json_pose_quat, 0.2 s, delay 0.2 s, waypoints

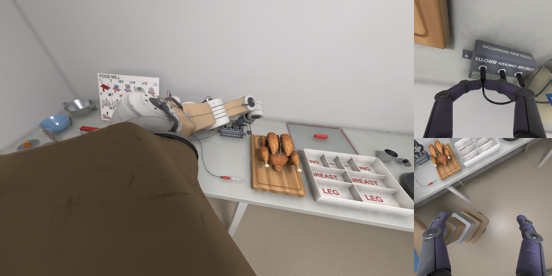R 284 -296 412, 36 39 -85, 48 -86 -18, 126, tips 0 -74 146, 0 74 147. L 493 631 70, 14 53 -84, -97 25 -1, 1, tips 0 9 129, 0 -9 130. Base. Head 67 45. Camera 42 70 646, 28 66 -70, 92 -39 0
{"right": {"position": [0.284, -0.296, 0.412], "rotation": [0.153, -0.936, -0.220, -0.230], "gripper": 0.126, "thumb": [0.000, -0.074, 0.146], "index": [0.000, 0.074, 0.147]}, "left": {"position": [0.493, 0.631, 0.070], "rotation": [0.227, -0.589, 0.756, 0.173], "gripper": 0.001, "thumb": [0.000, 0.009, 0.129], "index": [0.000, -0.009, 0.130]}, "base": [0.000, 0.000, 0.000], "head": [1.172, 0.780]}

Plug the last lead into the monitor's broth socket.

{"right": {"position": [0.286, -0.294, 0.412], "rotation": [0.152, -0.936, -0.220, -0.230]}, "left": {"position": [0.493, 0.631, 0.068], "rotation": [0.226, -0.586, 0.758, 0.175], "gripper": 0.000, "thumb": [0.000, -0.011, 0.114], "index": [0.000, 0.023, 0.103]}, "head": [1.170, 0.779]}
